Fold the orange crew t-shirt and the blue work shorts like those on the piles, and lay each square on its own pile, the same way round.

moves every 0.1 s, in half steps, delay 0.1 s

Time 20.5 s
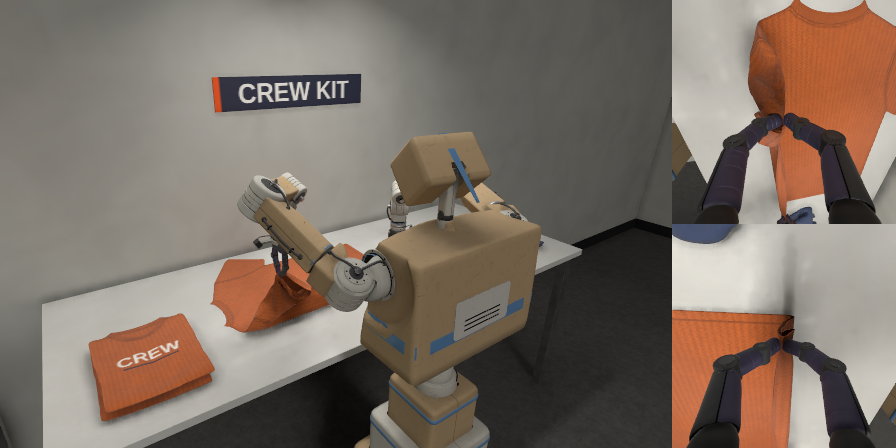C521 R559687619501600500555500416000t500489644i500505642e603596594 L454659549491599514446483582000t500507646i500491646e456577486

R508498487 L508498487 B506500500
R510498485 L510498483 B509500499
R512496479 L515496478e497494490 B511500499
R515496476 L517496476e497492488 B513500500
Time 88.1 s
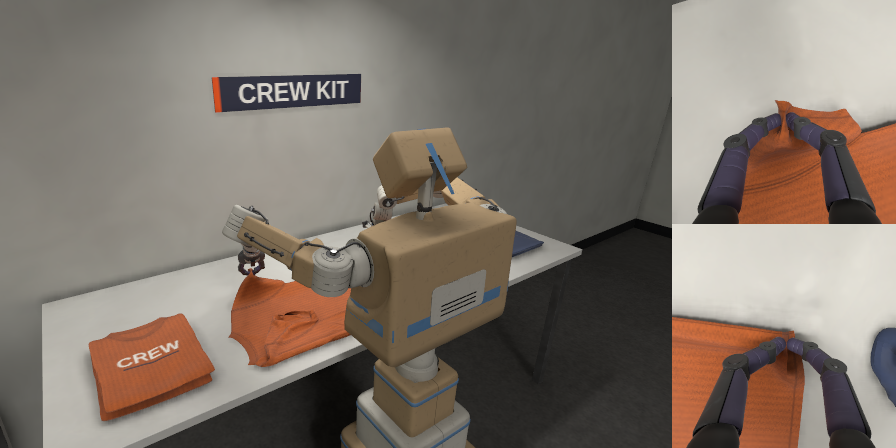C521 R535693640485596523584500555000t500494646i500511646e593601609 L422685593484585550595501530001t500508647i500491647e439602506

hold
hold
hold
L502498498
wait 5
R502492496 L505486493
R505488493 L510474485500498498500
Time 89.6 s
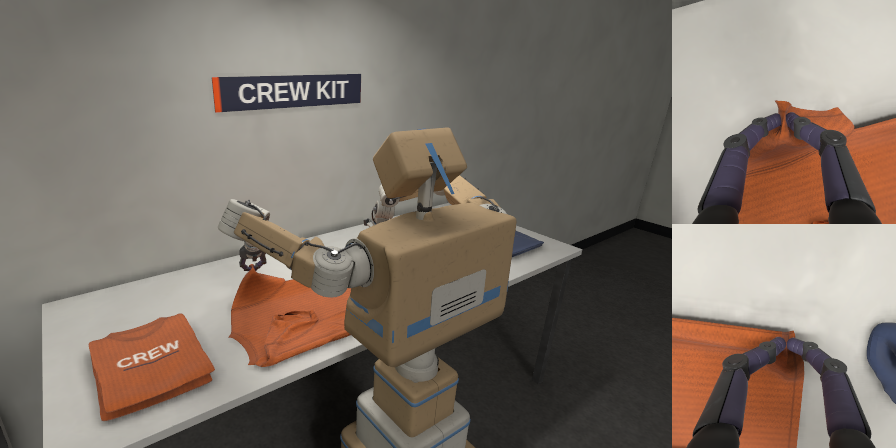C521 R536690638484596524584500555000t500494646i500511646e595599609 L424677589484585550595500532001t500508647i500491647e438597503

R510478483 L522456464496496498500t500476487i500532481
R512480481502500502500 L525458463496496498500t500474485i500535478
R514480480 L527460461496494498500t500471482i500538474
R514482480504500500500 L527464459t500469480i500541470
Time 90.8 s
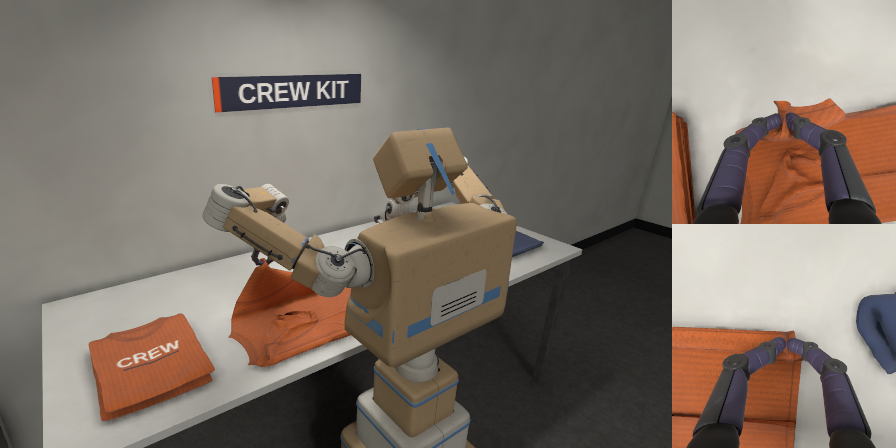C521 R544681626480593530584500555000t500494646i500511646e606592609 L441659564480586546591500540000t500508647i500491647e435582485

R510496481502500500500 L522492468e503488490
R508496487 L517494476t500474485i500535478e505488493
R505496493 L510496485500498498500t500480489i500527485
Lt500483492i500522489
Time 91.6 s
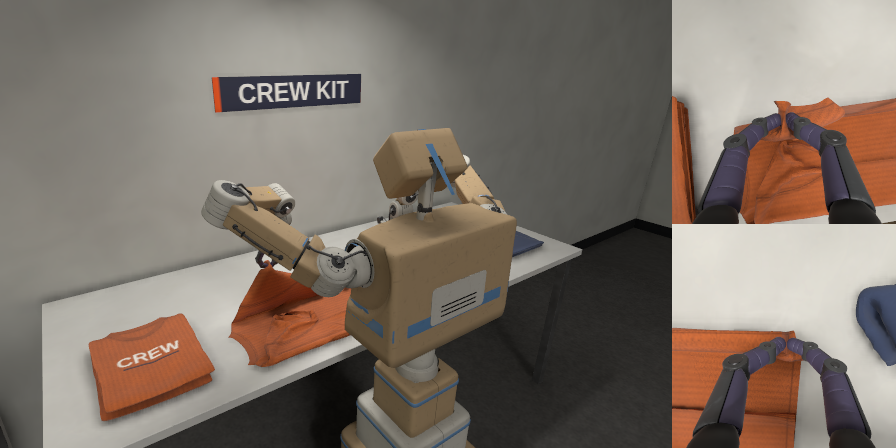C521 R546681623480593531584500555000t500494646i500511647e607591609 L445658558479587545591500542001t500508647i500491647e435579481

hold
R500496502 L500498502 B499500500
R497496506 L499498506 B497500500
R495498507 L497496508 B495500500
R495498509502502502500 L495496509 B492501500
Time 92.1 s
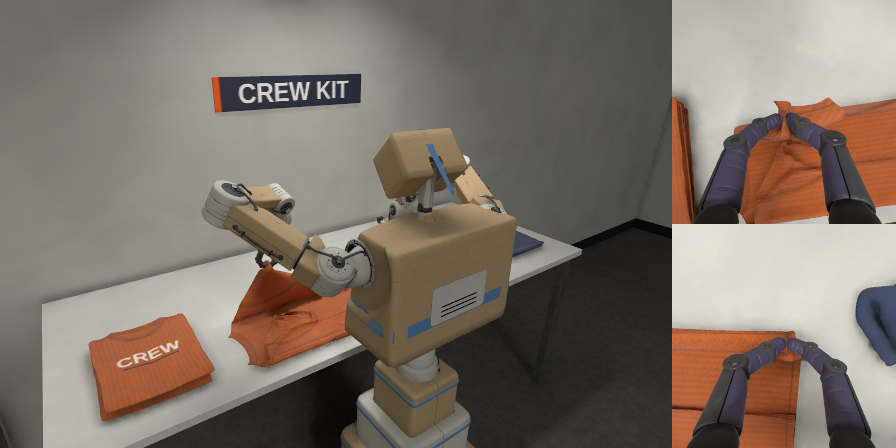C521 R546681623480593531584500555000t500494646i500511647e608591609 L444658558479587545591500542001t500508647i500491647e436579481

R494498513 L492496513 B490501500
R492496517 L492498517 B489501500
R490496519 L490496519 B488500501
R487498523 L487498525502500500500 B486501501
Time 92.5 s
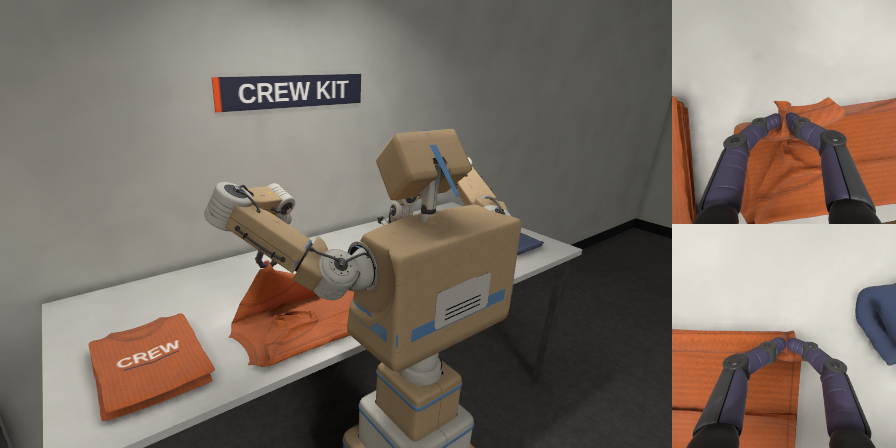C521 R546681623479593532584500554000t500494646i500511647e609592606 L445658558479587545591500542001t500508647i500491647e438580480

R487498523 L487498525 B485501500
R487498525 L487496525 B484501500
R487498527 L485496526 B484501501
R487498529 L487496529 B483501501
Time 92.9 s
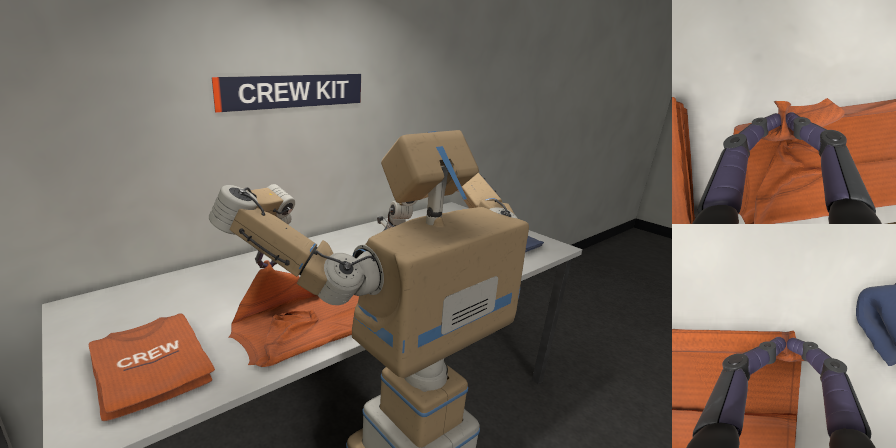C521 R546681623480593532584500554000t500494646i500511647e609593601 L444658558479587545591499542001t500508647i500491647e441581478

R485496528 L485498528 B483501500
R485496528 L485496528 B483501500
R487496527 L487496527 B483501500
R487498525 L487498525 B484501501
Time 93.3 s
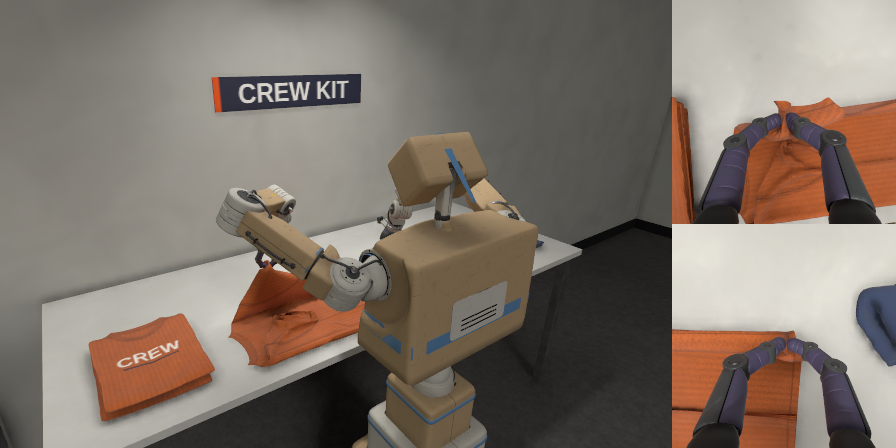C521 R546681623479593531584500554000t500494646i500511647e610594595 L444658558479587545591499542001t500508647i500491647e446582476

R487498525 L487498525 B484501501
R487496523 L487496523 B485501500
R490496519 L490496519 B487501500
R492498517 L492496517 B489501500
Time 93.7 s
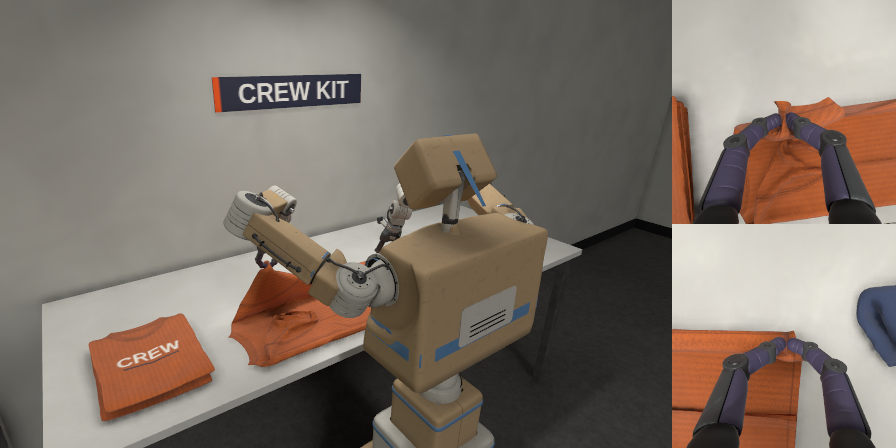C521 R546681623479593531584500555000t500494646i500511647e610595589 L444658558479587545590499543001t500508647i500491647e450583474

R492498515 L492498515 B491500500
R495498511 L493498511 B492500500
R497496508 L497496508 B494500501
R498496504 L498496504 B496500500
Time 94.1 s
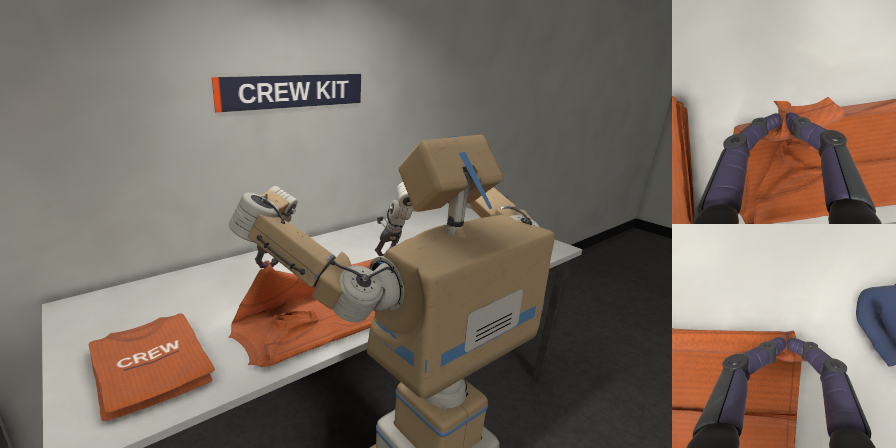C521 R546681623479593532584500555000t500494646i500511647e609596585 L444658558479587545590499543001t500508647i500491647e453584473

hold
L500498500
R502498498
hold
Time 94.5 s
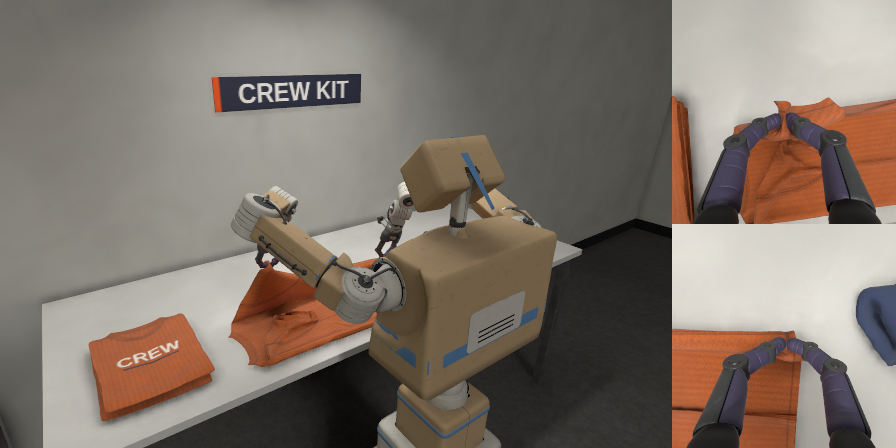C521 R546681623479593532584500555000t500494646i500511647e609596584 L445658558479587545590499543001t500508647i500491647e454584473

hold
hold
hold
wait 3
R505498493502500502500 L507498489502500500500
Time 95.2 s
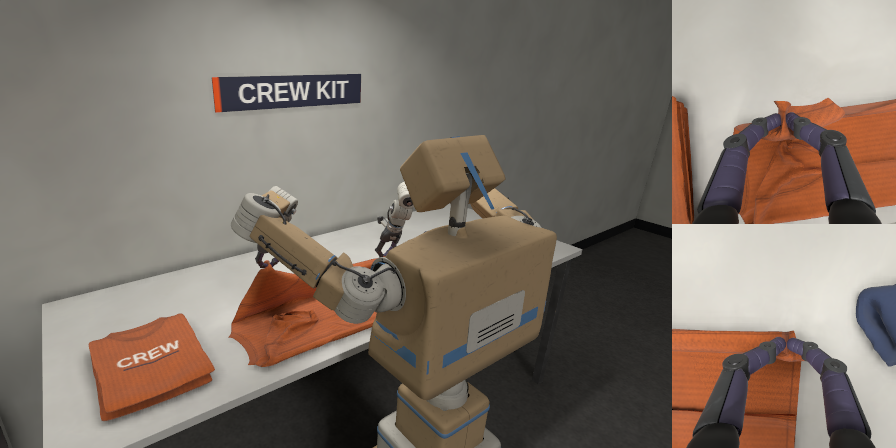C521 R546681623479593532584500555000t500494646i500511646e609596584 L445658558479587546590499543001t500508647i500491647e454584473

R507498489506500503500 L514500480504498502500
R512498483507500505500 L522502470506496503500
R514500480509500505500 L524504465506496503500
R517502478509500507500 L527508461506496503500
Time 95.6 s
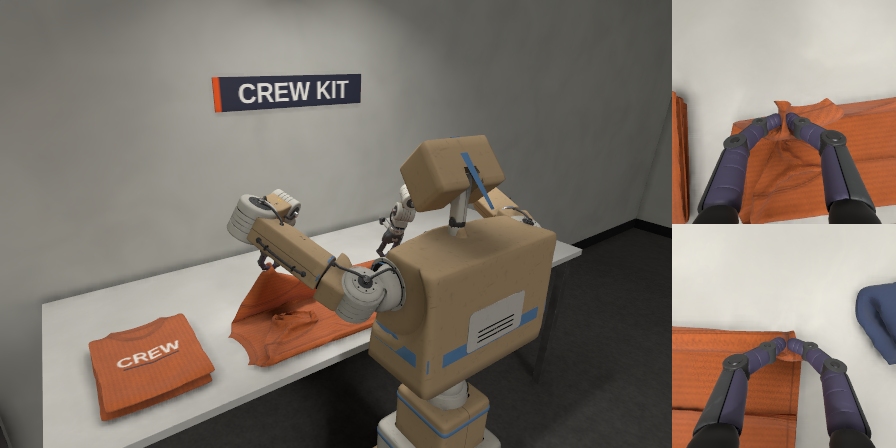C521 R547681621477591535584500555000t500494646i500511647e612596585 L447659554477585548590499544001t500508647i500491647e453584470

R514504480509500507500 L527510463505496505500
R514504480511500507500 L527512463505496505500
R514504480511500505500 L525512463506496503500
R512504479511500507500 L525514463506496503500
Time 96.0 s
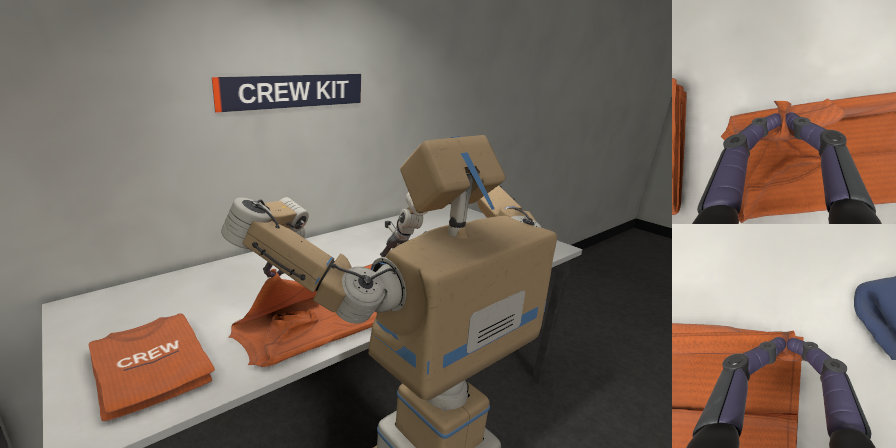C521 R550682617473587542584500555000t500494646i500511647e618597586 L452661547473582551588500547001t500508647i500491647e450584465

R512506481511500507500 L525516463506494503500
R512508481511500507500 L524518465505494505500
R512508483509500507500 L524520467505496505500
R512508483509500507500 L524522467505496505500
